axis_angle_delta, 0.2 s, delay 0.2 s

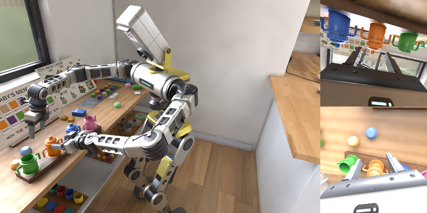R 594 -210 137, 20 -10 -97, -69 -72 -7, 71. L 526 -96 115, 43 -84 -33, 89 45 0, 67. Base. Camera 679 756 734, -58 -66 -48, -76 64 4

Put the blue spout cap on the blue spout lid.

right position: 2.6 -3.5 -3.4; rotation: -0.23 -0.24 0.94 25.4
left position: 0.0 0.0 0.0
